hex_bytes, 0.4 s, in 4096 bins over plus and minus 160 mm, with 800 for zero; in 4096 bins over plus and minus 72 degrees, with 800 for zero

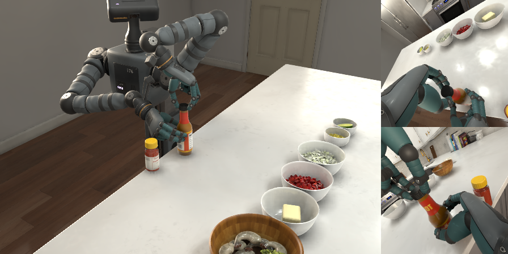R -25 603 1107, 91 42 -6, -7 0 -100, 45, tips 16 16 124, 24 77 125, 6 77 125, -10 42 56, -22 42 51. L -23 503 1106, -2 100 0, -100 -2 7, 23, tips 15 -28 124, 24 -67 125, 6 -66 125, -10 -42 56, -22 -42 51. Camera 684, 0 47 88, 100 0 0

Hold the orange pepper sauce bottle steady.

800800800800800800AEE8008008008008008008008008008008008008008008008017F780B81B801800E9A800800800800800800800800800800800800800800800
